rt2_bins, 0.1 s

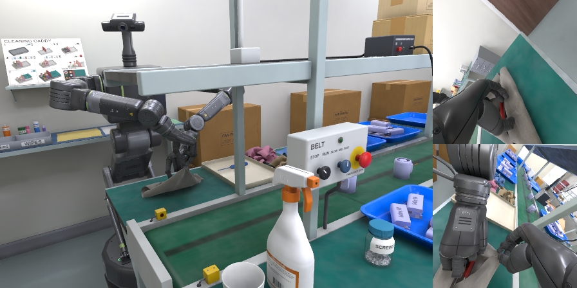R 550 18 114, 1 2 -100, 23 97 2, 0, tips 16 36 123, 23 47 124, 5 43 123, -10 43 56, -22 42 51. L 471 19 30, 32 -1 -95, -16 99 -6, 42, tips 15 -18 124, 24 -75 125, 7 -76 125, -9 -41 66, -21 -39 59. Base. Camera 1483 -398 461, -83 48 -27, 51 86 -5

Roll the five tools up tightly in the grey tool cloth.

0 133 128 124 128 128 128 255 128 128 128 128 128 128 128 128 128 128 128 128 128 128 128 128 128 128 128 128 128 143 128 128 128 128 128 128 128 128 128 128 128 128 128 128 128 128 128 128
